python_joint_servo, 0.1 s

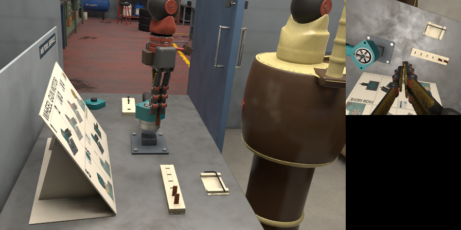R joints -37 27 23 97 1 32 2, 486 347 187, 1 2 -100, -55 83 1, 2. Torso joints 409. Base. Camera 365 1201 527, 8 -92 -39, -99 -12 8
arm.servo_j([-0.645, 0.474, 0.402, 1.684, 0.020, 0.561, 0.042])
arm.gripper.move(0.002)
torso.move(0.409)
base.move(0.000, 0.000, 0.000)

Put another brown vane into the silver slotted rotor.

arm.servo_j([-0.564, 0.433, 0.397, 1.708, 0.002, 0.584, -0.119])
arm.gripper.move(0.000)
